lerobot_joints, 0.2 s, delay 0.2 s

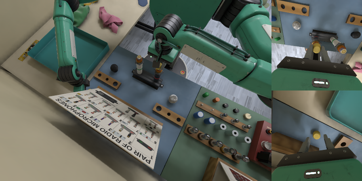R joints 95 37 -110 78 -83 74 -87, 693 -263 50, 0 0 -100, -80 -60 0, 50. L joints 102 30 -86 122 104 -94 93, 426 63 231, 0 1 -100, 0 -100 -1, 29. Torso joints 582. Base. Camera 735 149 745, -26 -21 -94, -54 84 -4
{"right_j1.pos": 94.7, "right_j2.pos": 36.7, "right_j3.pos": -110.2, "right_j4.pos": 78.1, "right_j5.pos": -82.9, "right_j6.pos": 73.7, "right_j7.pos": -87.4, "right_grip.pos": 45, "left_j1.pos": 102.0, "left_j2.pos": 29.8, "left_j3.pos": -85.9, "left_j4.pos": 121.8, "left_j5.pos": 103.8, "left_j6.pos": -93.6, "left_j7.pos": 92.7, "left_grip.pos": 26, "t1.pos": 581.7, "forward.pos": 0.0, "left.pos": 0.0, "turn_left.pos": 0.0}

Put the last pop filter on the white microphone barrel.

{"right_j1.pos": 92.9, "right_j2.pos": 36.2, "right_j3.pos": -110.4, "right_j4.pos": 77.2, "right_j5.pos": -83.7, "right_j6.pos": 72.2, "right_j7.pos": -87.5, "right_grip.pos": 42, "left_j1.pos": 101.9, "left_j2.pos": 30.6, "left_j3.pos": -85.9, "left_j4.pos": 124.6, "left_j5.pos": 101.6, "left_j6.pos": -92.3, "left_j7.pos": 94.6, "left_grip.pos": 25, "t1.pos": 581.7, "forward.pos": 0.2, "left.pos": -0.1, "turn_left.pos": 0.0}
